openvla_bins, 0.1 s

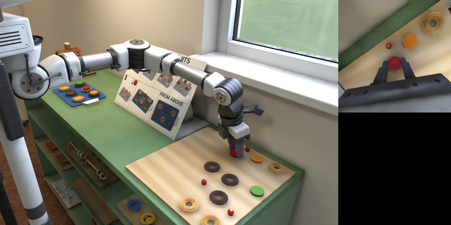R 220 124 915, 23 82 52, 34 44 -83, 35. Camera 560, 0 -89 -46

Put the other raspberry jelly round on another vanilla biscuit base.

128 127 127 128 128 128 76
